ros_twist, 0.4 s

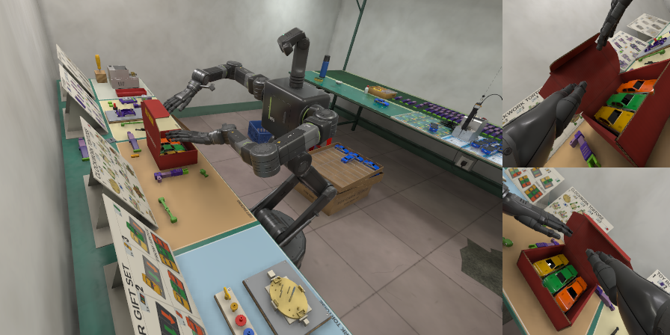R 426 -343 168, 21 8 -97, 90 38 22, 29, tips 55 104 74, 27 143 97, 5 153 101, -17 144 98, -40 122 85. L 481 -135 97, 45 -29 -84, -72 43 -54, 30, tips 56 -103 74, 27 -143 97, 4 -153 102, -18 -144 98, -40 -123 85. Base. Camera 847 877 720, -50 -68 -54, -84 52 12

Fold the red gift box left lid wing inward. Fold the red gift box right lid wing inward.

right_twist: {linear: {x: -0.014, y: -0.223, z: -0.040}, angular: {x: 0.08, y: -0.25, z: -0.45}}
right_gripper: {position: 0.029}
right_thumb: {thumb_x: 0.000, thumb_y: 0.000, thumb_z: 0.000}
right_index: {index_x: 0.000, index_y: 0.000, index_z: 0.000}
right_middle: {middle_x: 0.000, middle_y: 0.001, middle_z: 0.002}
right_ring: {ring_x: -0.001, ring_y: 0.005, ring_z: -0.003}
right_little: {little_x: 0.000, little_y: 0.000, little_z: 0.000}
left_twist: {linear: {x: 0.003, y: 0.188, z: 0.048}, angular: {x: 0.08, y: 0.17, z: 0.66}}
left_gripper: {position: 0.029}
left_thumb: {thumb_x: 0.000, thumb_y: 0.000, thumb_z: 0.000}
left_index: {index_x: 0.000, index_y: 0.000, index_z: 0.000}
left_middle: {middle_x: 0.000, middle_y: 0.000, middle_z: 0.000}
left_ring: {ring_x: 0.000, ring_y: 0.000, ring_z: 0.000}
left_little: {little_x: 0.000, little_y: 0.000, little_z: 0.000}
cmd_vel: {linear: {x: 0.000, y: 0.000}, angular: {z: 0.000}}
